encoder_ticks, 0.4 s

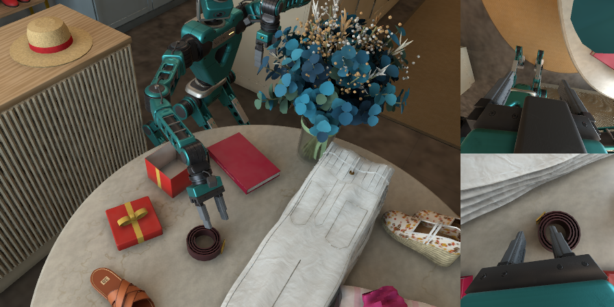R joints 98 66 -99 45 -88 50 -7, 581 -678 848, 61 -26 -75, -28 -95 11, 50. L joints 123 4 -83 84 -58 101 -94, 342 -59 1004, 0 0 -100, 0 -100 0, 94. Torso joints 10. Camera 964 -1194 1800, -39 58 -72, 81 59 4
3166,2802,927,2556,1042,2619,1968,50,3446,2090,1105,3007,1392,3197,979,94,10

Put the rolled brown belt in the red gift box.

3114,2739,990,2380,1168,2596,1852,50,3446,2090,1105,3007,1392,3197,979,94,10
